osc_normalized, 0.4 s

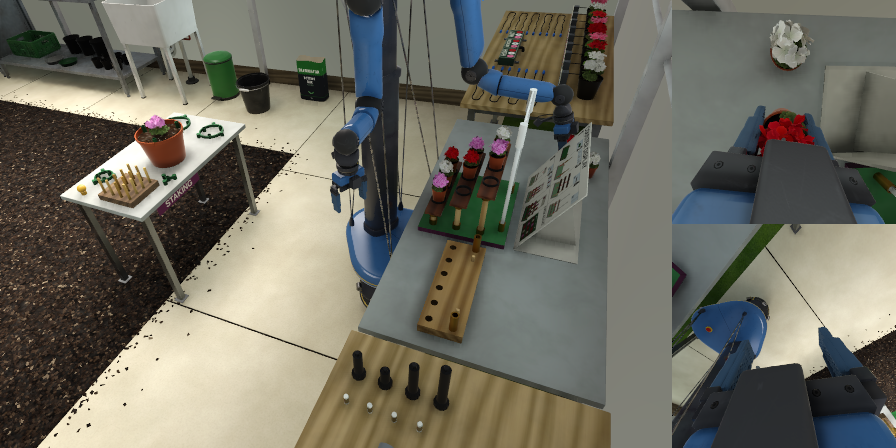R 266 -451 165, 0 0 -100, 0 -100 0, 94. L 495 402 89, 28 10 -96, 34 -94 0, 52. Base. Camera 1221 -1117 1097, -63 40 -66, 59 80 -8

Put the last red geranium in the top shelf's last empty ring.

[0.000, 0.000, 0.000, 0.000, 0.000, 0.000, -1.00, -0.350, -0.044, 0.398, 0.002, -0.009, -0.350, -0.04, 0.000, 0.000, 0.000]
